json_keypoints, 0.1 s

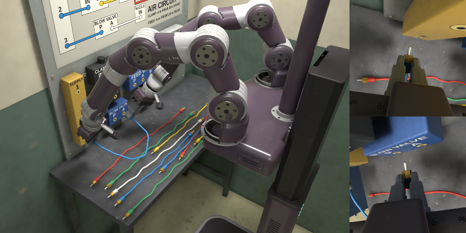R 516 102 940, 41 46 -79, 1 -87 -50, 12. L 516 315 947, 41 -16 -90, 2 -98 19, 13. Base. Camera -219 857 1693, 45 -67 -59, -81 -58 3
{"right": {"points": [467.6, 47.5, 1034.7, 516.2, 116.3, 947.7, 516.5, 88.3, 931.7]}, "left": {"points": [467.0, 334.3, 1054.7, 516.3, 298.5, 950.0, 515.8, 331.1, 943.9]}, "base": [0.0, 0.0, 0.000]}

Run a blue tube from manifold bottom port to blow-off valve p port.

{"right": {"points": [469.7, 72.2, 1025.1, 518.0, 136.4, 935.4, 518.2, 119.0, 925.3]}, "left": {"points": [468.3, 314.3, 1037.2, 518.4, 284.5, 931.9, 518.2, 304.2, 928.1]}, "base": [0.1, 0.0, 0.001]}
